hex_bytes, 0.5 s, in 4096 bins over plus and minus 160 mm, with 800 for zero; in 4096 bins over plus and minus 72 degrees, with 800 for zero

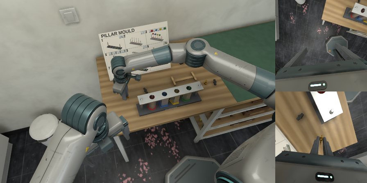R -111 824 517, 0 100 1, -36 0 -93, 16. L -122 568 154, 0 100 0, 79 0 62, 128. Base. Camera 897, -4 83 55, 100 5 0

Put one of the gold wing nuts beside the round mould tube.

B377FB4D57FE80A511FFF800800800800800800000800800800
